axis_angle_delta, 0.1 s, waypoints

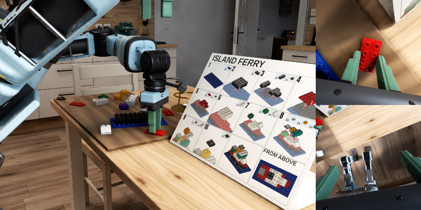R 419 -199 371, 0 0 -100, 0 -100 0, 110. L 508 47 32, 0 0 -100, -70 -71 0, 28. Base. Camera 190 -823 341, 34 91 -25, 94 -35 0

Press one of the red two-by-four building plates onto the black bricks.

right position: 0.0 0.0 0.0
left position: 0.1 0.0 0.0; rotation: 0.09 -0.10 0.99 0.1; gripper: 1.2
